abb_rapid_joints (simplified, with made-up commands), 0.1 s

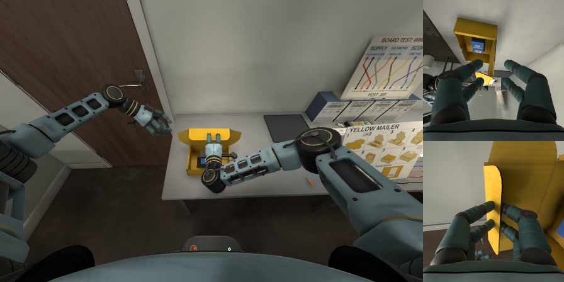R joints 74 13 -120 101 -13 -94 -61, 531 -7 967, 99 0 -16, -16 0 -99, 0, tips 19 -4 129, 19 9 131, -19 9 131, -19 -4 129. L joints 75 52 -82 76 119 -66 -156, 559 202 996, 7 -64 -77, 99 17 -4, 34, tips 19 25 131, 19 -25 131, -19 -25 131, -19 25 131. Torso joints 759. Base. Head 0 52. Camera 127 1 1452, 62 0 -79, 0 -100 0
T_ROB_R: MoveAbsJ [73.5,12.5,-120.1,100.8,-12.8,-93.6,-60.9], v10, fine, tool0;
T_ROB_R: g_MoveTo 0.0;
T_ROB_R: Set_thumb [18.6,-3.9,129.4];
T_ROB_R: Set_index [18.6,9.1,130.5];
T_ROB_R: Set_middle [-18.6,8.9,130.7];
T_ROB_R: Set_ring [-18.6,-3.9,128.6];
T_ROB_L: MoveAbsJ [74.8,52.5,-81.7,76.2,119.0,-66.5,-155.9], v10, fine, tool0;
T_ROB_L: g_MoveTo 34.2;
T_ROB_L: Set_thumb [18.5,25.3,131.0];
T_ROB_L: Set_index [18.6,-25.1,131.1];
T_ROB_L: Set_middle [-18.6,-25.4,131.4];
T_ROB_L: Set_ring [-18.6,25.2,131.3];
Set_torso [759.1];
Set_base [0.0,0.0,0.0];
Set_head [0.1,51.9];

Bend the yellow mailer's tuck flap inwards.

T_ROB_R: MoveAbsJ [74.0,13.2,-119.0,101.7,-10.3,-92.1,-62.0], v50, fine, tool0;
T_ROB_R: Set_thumb [18.5,16.5,117.9];
T_ROB_R: Set_index [18.6,-22.4,108.2];
T_ROB_R: Set_middle [-18.6,-22.6,108.3];
T_ROB_R: Set_ring [-18.6,22.7,111.0];
T_ROB_L: MoveAbsJ [74.8,52.3,-81.6,75.9,119.1,-66.6,-156.1], v20, fine, tool0;
T_ROB_L: g_MoveTo 33.9;
T_ROB_L: Set_thumb [18.5,25.0,131.2];
T_ROB_L: Set_index [18.6,-25.0,131.2];
T_ROB_L: Set_middle [-18.6,-25.8,131.5];
T_ROB_L: Set_ring [-18.6,25.5,131.5];
Set_head [0.2,51.9];
